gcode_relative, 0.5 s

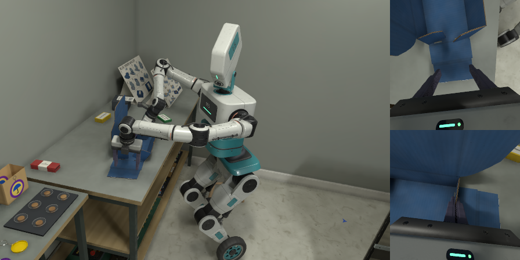R 500 -203 822, 49 -21 -84, -40 -92 0, 2. L 599 121 849, -2 -26 -97, -91 40 -9, 90. Base. Camera 789 1279 1663, -37 -81 -46, -92 37 9

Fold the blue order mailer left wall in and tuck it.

T1 G91 G1 X-0.7 Y-1.2 Z-0.1 A2.3 B-0.8 C-0.3 S0.1
T2 G91 G1 X2.2 Y77.7 Z2.0 A-1.2 B5.6 C-0.5 S90.0
